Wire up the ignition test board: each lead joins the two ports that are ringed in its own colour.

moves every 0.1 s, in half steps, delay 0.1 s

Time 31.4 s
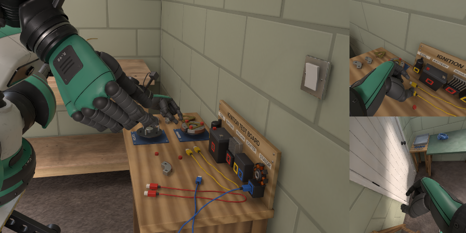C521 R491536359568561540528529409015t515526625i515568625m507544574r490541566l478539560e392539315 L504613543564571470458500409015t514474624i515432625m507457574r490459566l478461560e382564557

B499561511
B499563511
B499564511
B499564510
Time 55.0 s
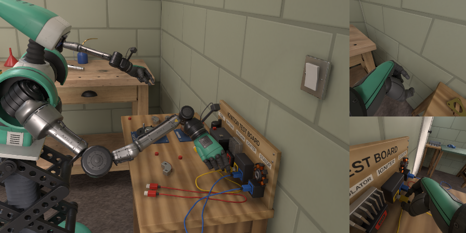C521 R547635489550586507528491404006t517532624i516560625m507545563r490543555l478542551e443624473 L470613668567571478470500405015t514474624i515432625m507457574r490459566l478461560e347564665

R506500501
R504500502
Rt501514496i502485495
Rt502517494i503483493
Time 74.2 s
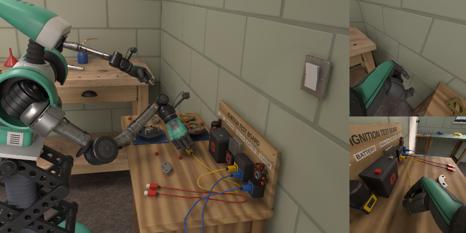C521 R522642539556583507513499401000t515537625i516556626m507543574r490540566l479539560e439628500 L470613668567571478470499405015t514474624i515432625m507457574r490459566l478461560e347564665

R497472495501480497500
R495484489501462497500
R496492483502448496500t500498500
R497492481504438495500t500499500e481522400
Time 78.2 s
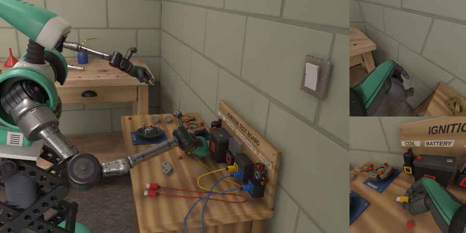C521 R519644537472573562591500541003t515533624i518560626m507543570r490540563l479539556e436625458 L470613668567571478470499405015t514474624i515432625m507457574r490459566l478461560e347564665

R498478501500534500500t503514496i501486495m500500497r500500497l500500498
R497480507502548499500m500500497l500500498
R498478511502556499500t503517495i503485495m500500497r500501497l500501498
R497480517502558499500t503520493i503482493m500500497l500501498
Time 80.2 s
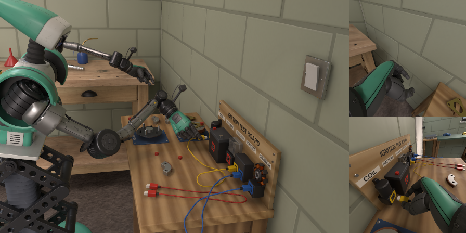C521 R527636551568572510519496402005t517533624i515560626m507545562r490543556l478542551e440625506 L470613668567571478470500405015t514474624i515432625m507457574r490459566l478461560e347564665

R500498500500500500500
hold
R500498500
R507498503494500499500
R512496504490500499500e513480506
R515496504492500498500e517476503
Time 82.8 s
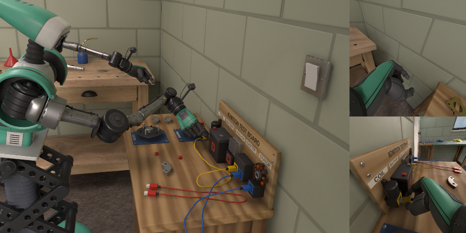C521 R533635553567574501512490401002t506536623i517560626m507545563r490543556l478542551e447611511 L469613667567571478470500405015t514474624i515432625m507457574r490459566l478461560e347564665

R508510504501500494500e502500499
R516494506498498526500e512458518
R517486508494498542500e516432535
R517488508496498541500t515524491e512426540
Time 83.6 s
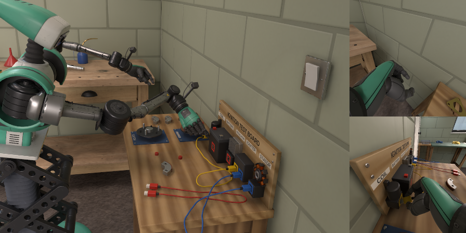C521 R535634552565576500512490401000t503539621i516561626m507546563r490543556l478542551e450603510 L469613667568571478470500405015t514474624i515432625m507457574r490459566l478461560e347564665

R507510507502498492500t514524491i505469486
R516496509497498528500
R520484508495500547500e503440548
R517484508495498547500e502430554
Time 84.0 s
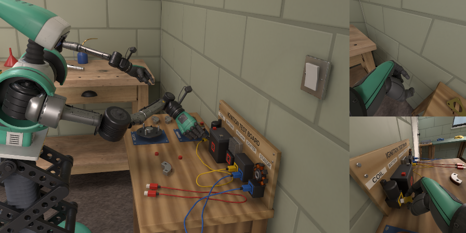C521 R535635552567574501512490401000t500540621i517560626m507545563r490543556l478542551e451602511 L469613667567571478470500405015t514474624i515432625m507457574r490459566l478461560e347564665

R510498508499498510500t519522492e504468514
R500514507506498472500e504522473
R497526507507498452500e501546461
R498522508506498455500
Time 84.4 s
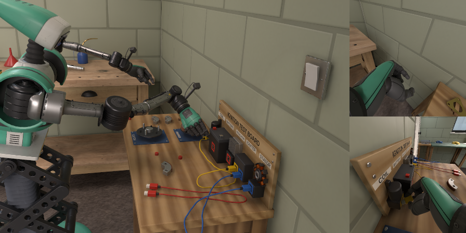C521 R536634552564577500512490401000t499541620i517560626m507545563r490543556l478542551e451600510 L469613667567571478470500405015t514474624i515432625m507457574r490459566l478461560e347564665

R504510509502498489500
R512494511497498528500t521521492
R517482511494498549500
R517484511495498547500
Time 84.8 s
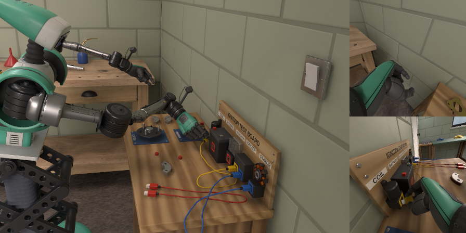C521 R536635552571571501511490401000t499542620i517560626m507546563r490543556l478542551e451602508 L469613667567571478470500405015t514474624i515432625m507457574r490459566l478461560e347564665

R509500511499498510500t523520493
R502514511506498472500
R500522507506498458500
R501518509506496462500
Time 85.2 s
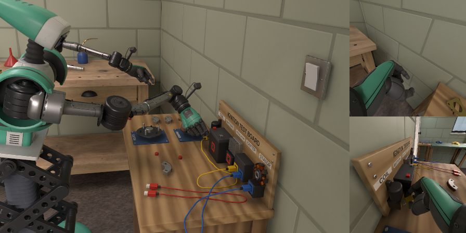C521 R536634552564577500512490401000t498543619i517560626m507546563r490543556l478542551e451600511 L469613667568571478470500405015t514474624i515432625m507457574r490459566l478461560e347564665

R505514511504496478500t525519493
R506510513502498492500
Rt518519493
hold
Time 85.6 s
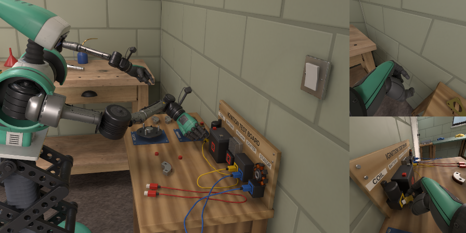C521 R536636552576565501510490401000t498543619i517560626m507546563r490543556l478542551e451605507 L469612667568571478470500405015t514474624i515432625m507457574r490459566l478461560e347564665

R508504512
hold
hold
R499504510501496502500
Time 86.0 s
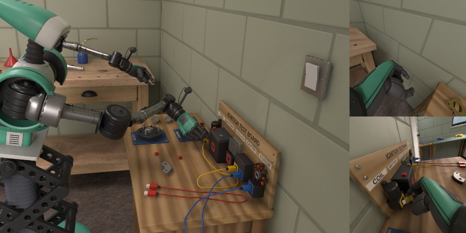C521 R536636552576564501510490401000t498544618i517560626m507546563r490543556l478542551e451605507 L469613667567571478470500405015t514474624i515432625m507457574r490459566l478461560e347564665

R493502507501494504500
R486504504500492507500e507498478
R478502500499492510500
R474496493498492511500t520518495i503478489
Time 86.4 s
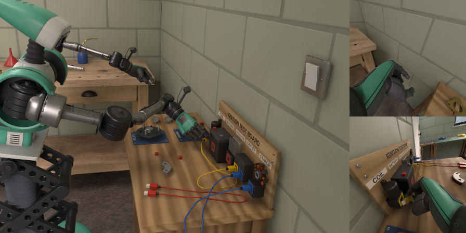C521 R535636553575566504514491401000t497541619i517557625m507545563r490543556l478542551e452605504 L469613668567571478470500405015t514474624i515432625m507457574r490459566l478461560e347564665

R473494489498494508500t520511499i501488495m500500499
R476494489498494508500t520508500i500494497
R479496494498494508500
R485498496498496508500t514515497
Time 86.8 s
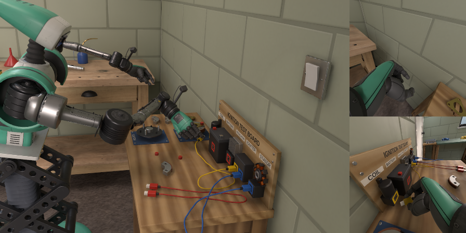C521 R529635551570571507519490402001t502535622i517558625m507546562r490543556l478542551e453605498 L469613668567571478470500405015t514474624i515432625m507457574r490459566l478461560e347564665

R491498497499496506500t506515496i501487496
Rt502515495i502485495
R497500499
Rt502514495
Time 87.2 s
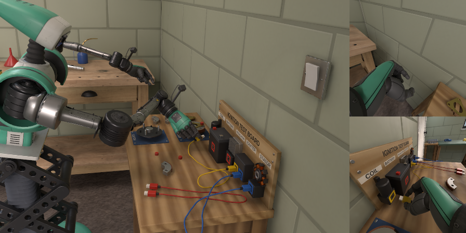C521 R527635551567574508523491403004t508535623i516562626m507545562r490543556l478542551e453606495 L470613668567571478470500405015t514474624i515432625m507457574r490459566l478461560e347564665

hold
hold
R500498500
hold
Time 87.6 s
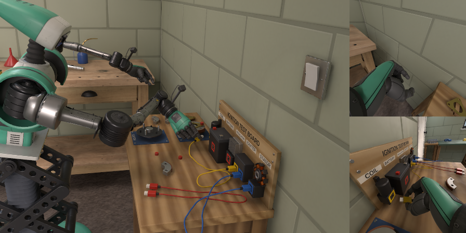C521 R527635551567574508522491403002t505536622i516561626m507545562r490543556l478542551e453606495 L470613668567571478470499405015t514474624i515432625m507457574r490459566l478461560e347564665

R494496499501500502500t506510498i501487496
R474488493506494508500t507508499i501489497
R461486492510486515500t507507499i501490497
R483510499514480517500t507509498
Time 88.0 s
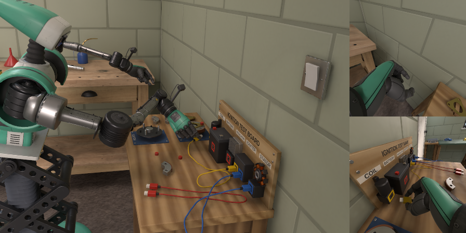C521 R525634550565575511524493403003t505535623i516560626m507545562r490543556l478542551e453606493 L470613668567571478470499405015t514474624i515432625m507457574r490459566l478461560e347564665

R510538508516478521500t505510497i501489497
R517546508515478523500t504512497e498508475
R513536501513480523500t504513496i501488496m500500501
R505524497511482519500i502487495
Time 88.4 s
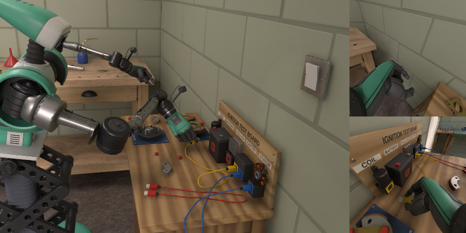C521 R523640552550582528539508408004t506534623i516560626m507545562r490543556l478542551e453608486 L470613668567571478470499405015t514474624i515432625m507457574r490459566l478461560e347564665

R502514496507486514500t505511497i501488496
Rt507506499i501493498
R500502500501498502500t507505499m499499501r500500501l501499501
Rt507506499m499499502r500500502
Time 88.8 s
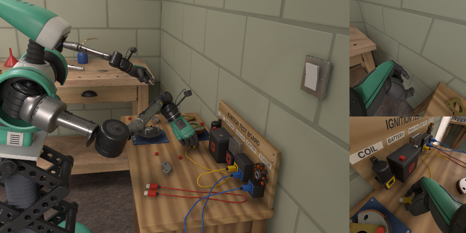C521 R524643552538585537546517413004t506534623i516560626m507545563r490543556l478542551e452609483 L469613668567571478470500405015t514474624i515432625m507457574r490459566l478461560e347564665

Rl501499502
Rm500500502
hold
Rt502505499i500495499
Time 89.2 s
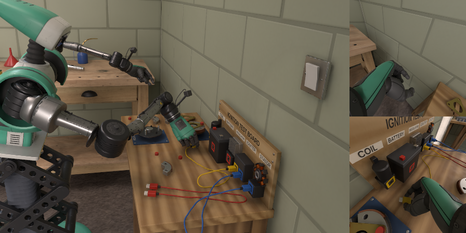C521 R524644552538585537546517413005t509533624i517560626m506544565r490543558l479541553e452609483 L470613668567571478470500405015t514474624i515432625m507457574r490459566l478461560e347564665

Rt501501500i500499500m500500499
Rt500499500i500501500
Rt500499500i500502500
Rt501498500i500503500
Rt501498500i500503500
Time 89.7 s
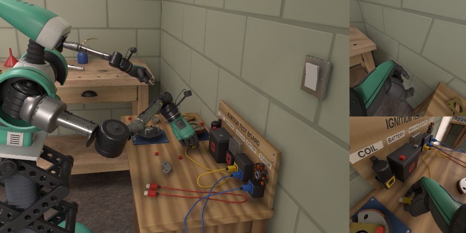C521 R524644552538585537546517413007t509530624i517561626m506544564r490543558l479541553e452609483 L470613668567571478470499405015t514474624i515432625m507457574r490459566l478461560e347564665

Rt502494500i499508500m500500502r500499501l500500501
Rt503495500i498509500m500501504r500498503l500498503
Rt504497500i498509499m500500504r500499503l501498503
Rt504500500m500501504l501498503
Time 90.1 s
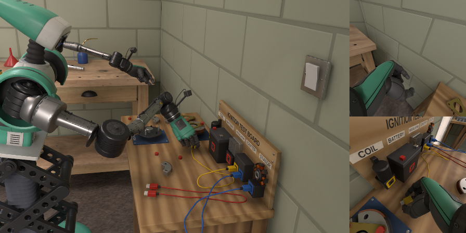C521 R524643552538585537546517413015t511525624i516566625m506545567r490541560l479540555e452609483 L469613668567571478470500405015t514474624i515432625m507457574r490459566l478461560e347564665

R499496498i498505500m500498505r500500502l500500502
R495478496t502503500i499503501m500499506r500499505l500500504
R490458492t501507499i500495500m500499503r500499503l500501502
R474450486t501511498i502488498m500500497r500500499l500501499
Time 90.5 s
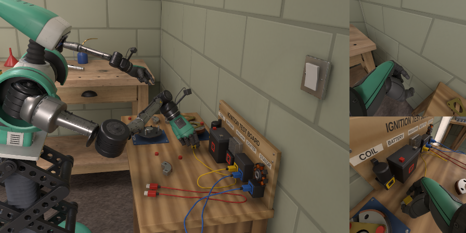C521 R523641551538585537546517413016t515527624i514572625m506543573r490540564l479539558e453608482 L470613668567571478470499405015t514474624i515432625m507457574r490459566l478461560e347564665

R461456481t501511497i502487497m500500497l501500497
R461470478t500496501i500502501m500500502r500500502l500500501e499494469
R469486482t500490502m500500502r500500502l500500502e498494475
R484496491m500500502r500500502l500500502
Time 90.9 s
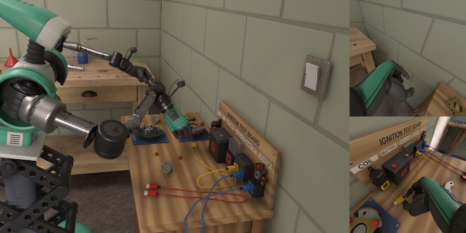C521 R516633547539585537546517413005t515533623i516564624m506543572r490540564l479539558e453607477 L469613668567571478470499405015t514474624i515432625m507457574r490459566l478461560e347564665

Rt500495501m500500501r500500501l500500501
R498500501
Rr500500501
R499498498500496500500
R500494493499480496500
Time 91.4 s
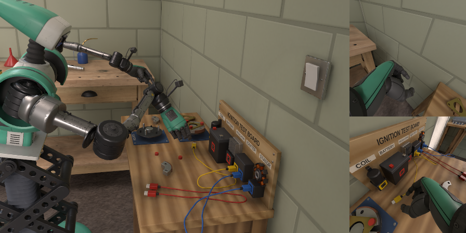C521 R515632547538585537546517413015t515525625i515568626m507543574r490540566l478539559e452606475 L470613668567571478470499405015t514474624i515432625m507457574r490459566l478461560e347564665

R503490486499464488500
R509492477502450484500
R516498473503440483500
R522504468503436483500
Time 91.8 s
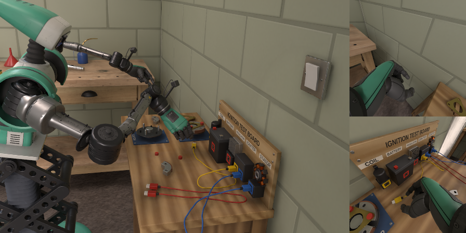C521 R516631545534582545566513426015t515525625i515568626m507543574r490540566l478539559e450606465 L470613668567571478470499405015t514474624i515432625m507457574r490459566l478461560e347564665

R526508471505436482500e460486414
R525512476509440484500e462484429
R519514482510444486500
R514514488509454489500
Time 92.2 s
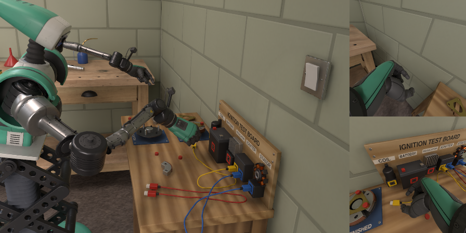C521 R520633539519578560593505464015t515525625i515568626m507543574r490540566l478539559e442604447 L470613668567571478470500405015t514474624i515432625m507457574r490459566l478461560e347564665

R510512493509466492500
hold
R502502499502496499500
hold
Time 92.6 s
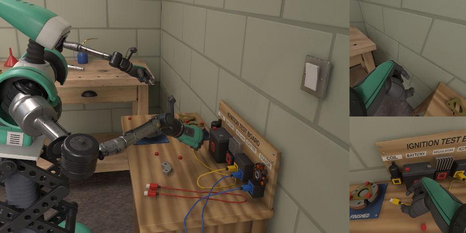C521 R522635538508573567599500488015t515525625i515568626m507543574r490540566l478539559e439603443 L470613668567571478470500405015t514474624i515432625m507457574r490459566l478461560e347564665

hold
R502506513
R503514527
R504522536501500497500
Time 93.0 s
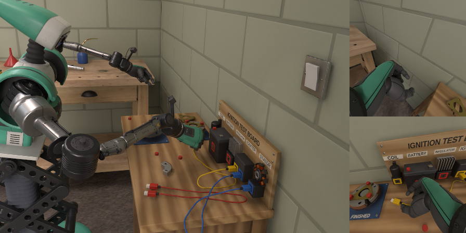C521 R522636541508573567599500489015t515525625i515568626m507543574r490540566l478539559e440605445 L470613668567571478470500405015t514474624i515432625m507457574r490459566l478461560e347564665

R505526537501502497500
R504526531
R503526522
R502522513
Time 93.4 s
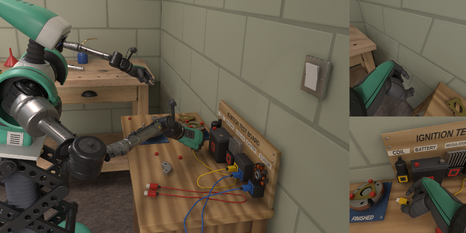C521 R523641547509573568599499488015t515525625i515568626m507543574r490540566l478539559e441608449 L470613668567571478470499405015t514474624i515432625m507457574r490459566l478461560e347564665

R500516507t500504500i500497500
R501508502t500506500i500495500
Ri500495500
R499502498t499505500i500494500
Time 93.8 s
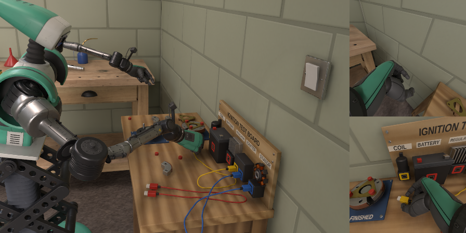C521 R523644548509573568599499488010t516529625i515565626m507543574r490540566l478539559e442610451 L470613668567571478470500405015t514474624i515432625m507457574r490459566l478461560e347564665

Rt499505500i500494500
Rt499505500i501494500
Rt500506498i501494498
R500502500t501516494i503485494m500500498r500500498l501500498
Rt501526489i504476489m500500497r500500497
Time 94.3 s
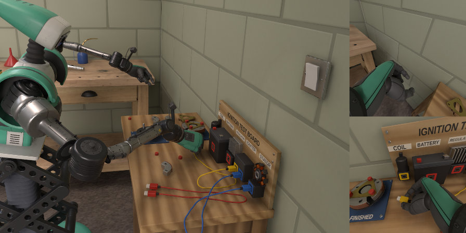C521 R523644548509573568599499488006t516532625i516561626m507543574r490540566l478539559e442610451 L469613668567571478470500405015t514474624i515432625m507457574r490459566l478461560e347564665

R500496500t501522491i503479491m500500497l501500497
R500486500t500513496i501487496m500500497r500500497
R500476500502504499500i500487495m500500497r500500497l501500498e505488497
R500476500501516497500t502513496m500500497l500500498
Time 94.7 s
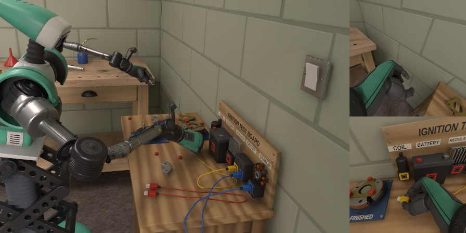C521 R523644548509573567599499488004t515533624i515560625m507543570r490540563l479539556e442610451 L470613668567571478470499405015t514474624i515432625m507457574r490459566l478461560e347564665

R499484503499530498500m500500497r500500497l500500498
R499486506499544498500t502515495i502486495m500500497l500500498
R499486506499552498500m500500497r500501497l500501498
R499482506498554497500t502517494i502483493m500500497l500501498
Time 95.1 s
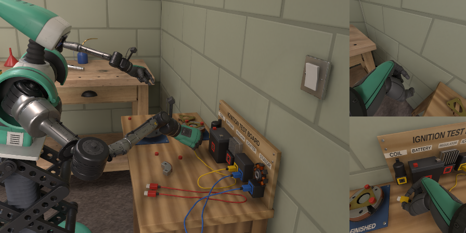C521 R524640548523573564595498468004t516533624i516560625m507543567r490540559l479539554e443611454 L470613668567571478470500405015t514474624i515432625m507457574r490459566l478461560e347564665

R498484508498556497500t502520493i503480492m500501498e519514562
R501486512499556498500t503523491i504477490m500501498r499501498l500501499
R503490512499556498500t504526490i505475489l500501499
R506494513496556498500t504528488i504472487m500501499
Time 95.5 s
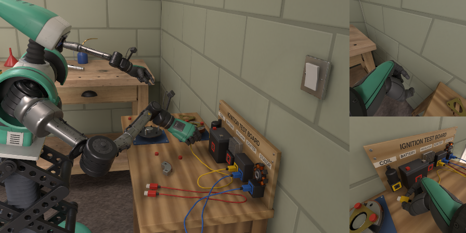C521 R525636549548573550575496434004t516533624i517560625m507544564r490541557l479540552e446615466 L470613668567571478470500405015t514474624i515432625m507457574r490459566l478461560e347564665

R508496512496556498500i500472486r500502499l500501499
R507498510497554499500t506528488i504472487e514492594
R506498508497550499500i505473487e510486587
R504498507497540499500e504486574
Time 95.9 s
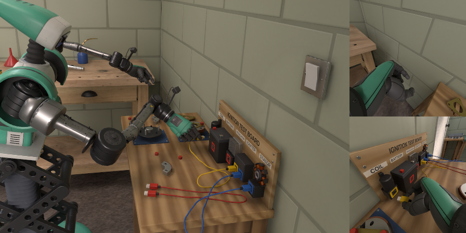C521 R527636551564573526543495410004t515534624i516560625m507545563r490543556l478542551e449616485 L470613668567571478470500405015t514474624i515432625m507457574r490459566l478461560e347564665

R503498505497530499500t504525490i503475489
R501500502499516498500t504516495i502483494
R500498500500506500500t503512496i500487495
hold
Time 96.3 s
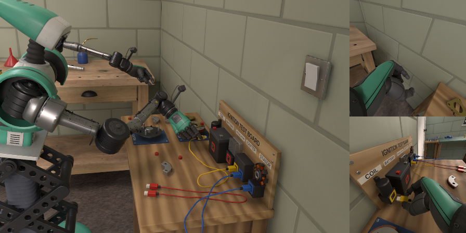C521 R527635551568572510522493403004t516534624i519560626m507545563r490543556l478542551e450613497 L470613668567571478470500405015t514474624i515432625m507457574r490459566l478461560e347564665

hold
R500500500i502487496
hold
hold
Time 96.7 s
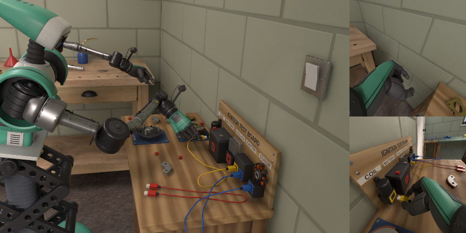C521 R527635551568573510521493402005t518533624i515561625m507545563r490543556l478542551e450613498 L470613668567571478470499405015t514474624i515432625m507457574r490459566l478461560e347564665

R508498502
R516496502497500499500
R518496502
R517500503
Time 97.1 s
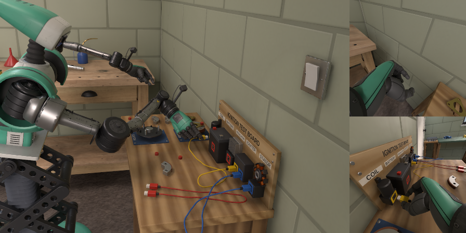C521 R529635551568573509521493402005t518533624i515561625m507545563r490543556l478542551e450613499 L470613668567571478470500405015t514474624i515432625m507457574r490459566l478461560e347564665

R512500504
R508498502
R506498501t500512497
R506500501
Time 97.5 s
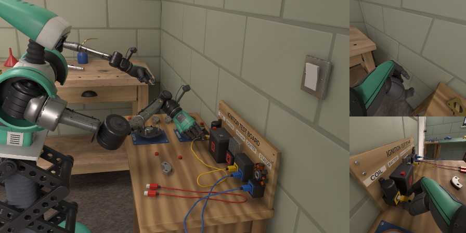C521 R532635552568573509521492403005t518533624i515561625m507545563r490543556l478542551e450611501 L470613668567571478470500405015t514474624i515432625m507457574r490459566l478461560e347564665

hold
Rt502515495i503483494
Rt502518494i503480493
R503500501t503521492i504478491
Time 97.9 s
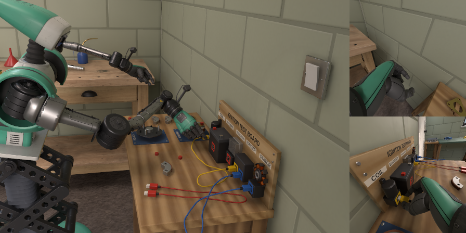C521 R532635552568573509521492403005t516533624i515561625m507545563r490543556l478542551e450611501 L469613668567571478470500405015t514474624i515432625m507457574r490459566l478461560e347564665

Rt503525490i505474488
R504502502501500494500t504527488i506471486
R505506504502502492500
R508504504501504497500
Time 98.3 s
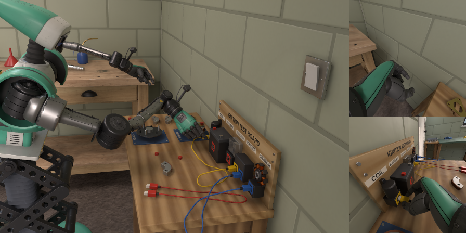C521 R533635552569572509521492402004t516534624i516560625m507545563r490543556l478542551e450611501 L469613668567571478470500405015t514474624i515432625m507457574r490459566l478461560e347564665

R511498505498504508500t503527489i505472487
R513492506497504517500
R515494504498502518500
R512500504501502504500
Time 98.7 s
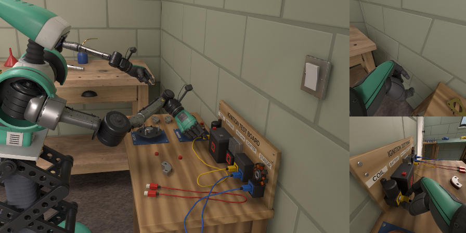C521 R533635552566575506518492402004t516534624i516561625m507545563r490543556l478542551e450609505 L469613667567571478470500405015t514474624i515432625m507457574r490459566l478461560e347564665

R511506505502502489500
hold
R509506503
hold
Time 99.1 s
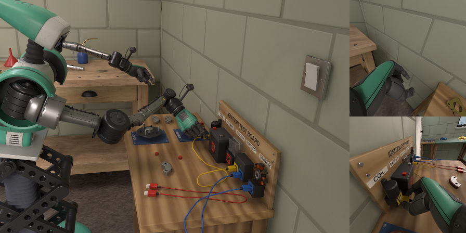C521 R534635552567574505516492402004t515535624i516561625m507545563r490543556l478542551e450609506 L469613667568571478470500405015t514474624i515432625m507457574r490459566l478461560e347564665

hold
hold
R509512503502500482500t506525489
R508516504504500471500
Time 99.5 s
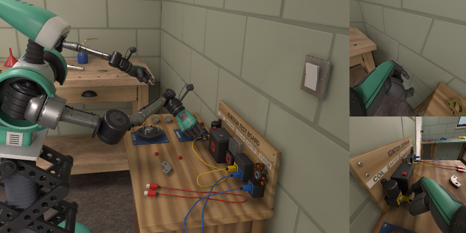C521 R534635552567574505516492402004t515535624i516561625m507545563r490543556l478542551e450609506 L469613667568571478470500405015t514474624i515432625m507457574r490459566l478461560e347564665

R512508504502498492500
R518494505497498524500e507468522
R522486504494500542500t502526489e512442540
R522486504495500539500e509436542
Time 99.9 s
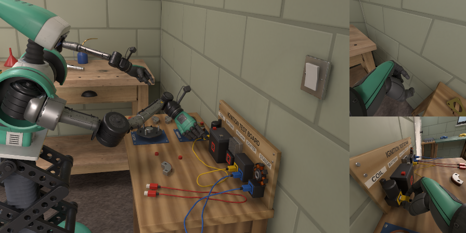C521 R534635553570572505516492402003t516535623i516562626m507545563r490543556l478542551e449610506 L469613667568571478470500405015t514474624i515432625m507457574r490459566l478461560e347564665

R515498504498498508500e505474511
R507510503504498473500
R503522501506498455500
R506524501505498456500
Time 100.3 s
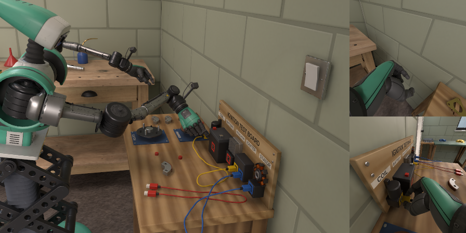C521 R535634553564577504516492402003t513536623i516562626m507545563r490543556l478542551e451605508 L469613668568570478470500405015t514474624i515432625m507457574r490459566l478461560e347564665

R511510505501498490500
R518496505497500528500
R521488506493500548500t506523490e505446544
R521488506494498545500e505436547
